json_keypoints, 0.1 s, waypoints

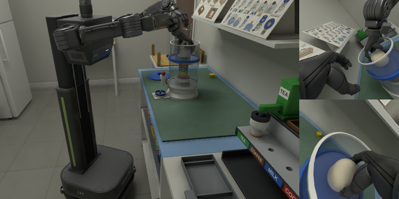R 541 219 279, -1 0 -100, 89 45 -1, 64, tips 5 2 104, 20 79 106, 5 78 105, -8 34 52, -17 33 47. L 483 378 393, 31 -20 -93, -78 50 -37, 48, tips 13 -9 104, 20 -69 105, 5 -70 105, -9 -34 56, -18 -33 50. Base. Camera 814 -1079 603, -32 84 -43, 94 35 -1
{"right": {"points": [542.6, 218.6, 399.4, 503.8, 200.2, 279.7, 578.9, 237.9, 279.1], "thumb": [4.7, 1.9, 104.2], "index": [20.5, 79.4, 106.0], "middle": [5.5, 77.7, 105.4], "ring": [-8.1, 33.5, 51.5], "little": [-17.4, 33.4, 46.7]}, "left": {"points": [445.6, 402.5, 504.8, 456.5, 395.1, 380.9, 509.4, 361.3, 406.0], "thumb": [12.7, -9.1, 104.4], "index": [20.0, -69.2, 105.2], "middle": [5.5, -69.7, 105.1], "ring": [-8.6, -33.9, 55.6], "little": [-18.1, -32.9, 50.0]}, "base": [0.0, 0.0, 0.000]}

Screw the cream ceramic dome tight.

{"right": {"points": [541.1, 219.9, 399.6, 510.8, 191.4, 280.1, 568.3, 247.7, 279.1], "thumb": [8.3, 2.5, 104.4], "index": [20.7, 79.7, 105.0], "middle": [5.1, 79.3, 105.3], "ring": [-8.2, 33.5, 52.9], "little": [-17.4, 32.4, 48.0]}, "left": {"points": [445.2, 402.9, 504.7, 456.2, 395.5, 380.7, 508.9, 361.7, 405.8], "thumb": [11.9, -9.1, 104.4], "index": [20.1, -69.0, 105.2], "middle": [5.5, -69.8, 105.1], "ring": [-8.6, -33.8, 56.1], "little": [-17.9, -32.9, 50.1]}, "base": [-0.1, 0.1, 0.000]}
